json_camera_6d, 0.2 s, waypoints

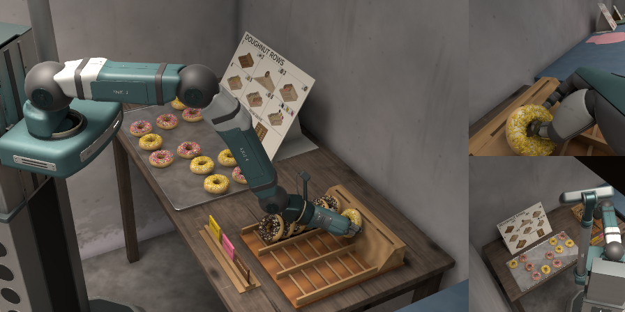R 311 183 1574, 66 22 71, 62 37 -69, 11, tips 15 28 124, 15 64 125, 6 44 64. Base. Camera 1903, 1 -82 -57
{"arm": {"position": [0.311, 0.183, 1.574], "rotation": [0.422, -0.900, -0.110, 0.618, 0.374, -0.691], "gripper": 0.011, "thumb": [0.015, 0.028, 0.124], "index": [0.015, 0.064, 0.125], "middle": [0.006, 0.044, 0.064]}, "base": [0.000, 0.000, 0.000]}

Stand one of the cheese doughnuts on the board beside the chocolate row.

{"arm": {"position": [0.310, 0.195, 1.581], "rotation": [0.421, -0.900, -0.111, 0.616, 0.374, -0.693], "gripper": 0.000, "thumb": [0.016, 0.035, 0.122], "index": [0.016, 0.058, 0.123], "middle": [0.006, 0.044, 0.064]}, "base": [0.000, 0.000, 0.001]}
